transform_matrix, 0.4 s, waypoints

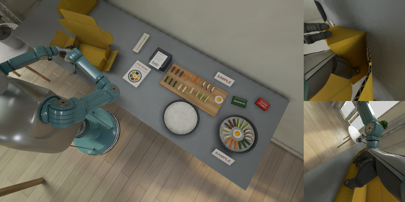R 403 40 77, 17 0 -99, 8 100 1, 60, tips 15 9 125, 21 85 125, 4 84 125. L 536 136 50, 89 4 -45, 4 99 17, 0, tips 16 -40 124, 22 -53 126, 4 -51 124. Base. Camera 63 -655 1066, 24 12 -96, 31 -95 -5
right matrix: -0.982 0.078 0.171 0.403 0.078 0.997 -0.005 0.040 -0.171 0.009 -0.985 0.077; gripper: 0.060; thumb: 0.015 0.009 0.125; index: 0.021 0.085 0.125; middle: 0.004 0.084 0.125
left matrix: -0.455 0.040 0.890 0.536 0.166 0.985 0.040 0.136 -0.875 0.166 -0.455 0.050; gripper: 0.000; thumb: 0.016 -0.040 0.124; index: 0.022 -0.053 0.126; middle: 0.004 -0.051 0.124
base: 0.000 0.000 0.000

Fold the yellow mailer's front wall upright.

right matrix: -0.980 0.087 0.178 0.387 0.086 0.996 -0.011 0.025 -0.179 0.004 -0.984 0.107; thumb: 0.015 0.008 0.125; index: 0.021 0.084 0.125; middle: 0.004 0.086 0.126
left matrix: -0.445 0.042 0.894 0.535 0.173 0.984 0.039 0.137 -0.879 0.172 -0.446 0.045; thumb: 0.018 -0.066 0.112; index: 0.019 -0.030 0.115; middle: 0.004 -0.048 0.122
base: 0.000 -0.001 0.000
